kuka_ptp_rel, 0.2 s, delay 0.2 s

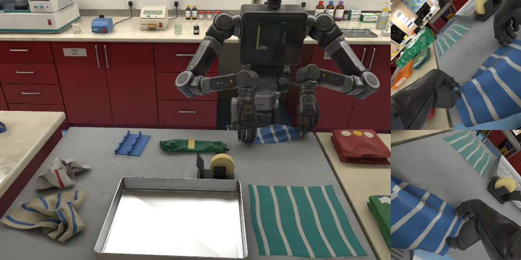R joints 45 30 -51 110 35 -97 51, 439 -117 824, -26 -2 -97, 96 7 -26, 58, tips 15 10 124, 21 83 125, 4 83 125, -13 84 121, -28 86 109. L joints 45 34 -61 124 20 -94 64, 419 94 841, 1 0 -100, -100 6 -1, 0, tips 20 -48 121, 23 -60 127, 4 -53 124, -13 -49 122, -27 -51 110. Torso joints 277. Base. Camera 1604 -273 1520, -86 -5 -51, -5 100 0

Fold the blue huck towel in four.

R: PTP_REL {A1 1.62, A2 -1.34, A3 0.17, A4 -4.35, A5 0.32, A6 1.46, A7 -2.12}
R: GRIP(62.7)
R: SET_middle({middle_x 0.4, middle_y 0.9, middle_z 0.5})
L: PTP_REL {A1 1.54, A2 -0.46, A3 -0.42, A4 -3.60, A5 0.30, A6 2.71, A7 -1.14}
